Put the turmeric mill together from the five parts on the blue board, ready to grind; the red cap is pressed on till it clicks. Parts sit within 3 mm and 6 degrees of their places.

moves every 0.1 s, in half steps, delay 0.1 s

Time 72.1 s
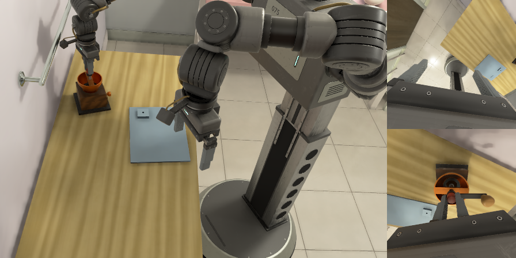C545 R421753571500600500441500581020e473657589 L515659396500600500452500588110e578584400

hold
hold
hold
hold
R500490502
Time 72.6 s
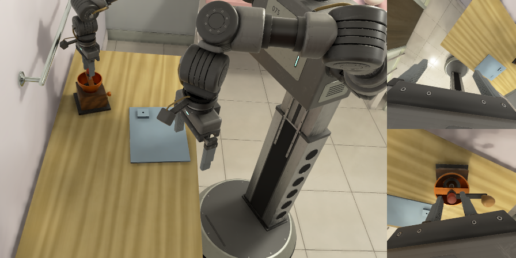C545 R421753571500600500441500581041e473658589 L515659396500600500452500588110e578584400

R502470500
R502444500
R504426499
R512422498500500500539e500448532
R529430490e505440540
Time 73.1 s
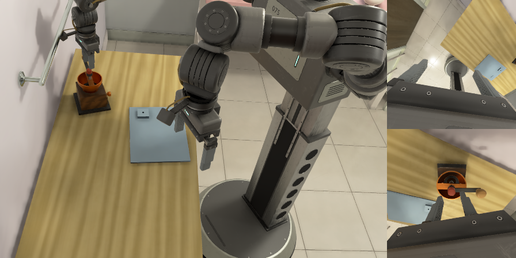C545 R421742571500600500441500581041e473652593 L515659396500600500452500588110e578584400

R543444489e512446545
R547464488e511460539
R537480491
R522492495
hold
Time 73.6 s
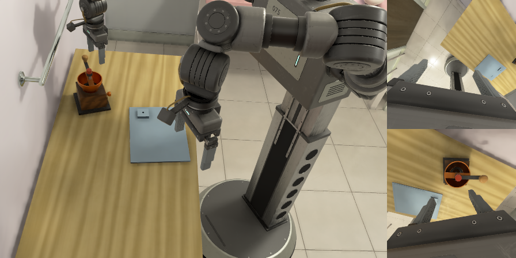C545 R430732569499600500441499581080e476641602 L515659396500600500452500588110e578584400

hold
hold
hold
hold
R500500500
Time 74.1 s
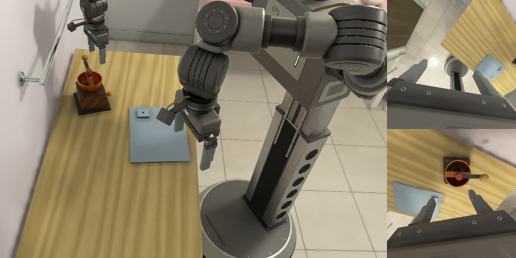C545 R430732569500600500441500581080e476641602 L515659396500600500452500588110e578584400

hold
hold
hold
hold
hold
